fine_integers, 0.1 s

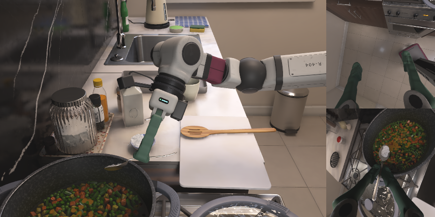R 588 -445 187, 65 15 -75, -52 -64 -57, 5. L 291 286 330, 41 0 -91, -29 -95 -13, 100. Camera 857 -92 542, -58 -64 -50, -73 68 -1
58828,-44488,18661,-23853,10328,-7997,491,29092,28632,32969,-29663,4790,-6400,10000

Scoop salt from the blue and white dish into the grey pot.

58975,-44448,18737,-22260,10594,-7692,0,29066,28644,32978,-29659,4782,-6397,10000
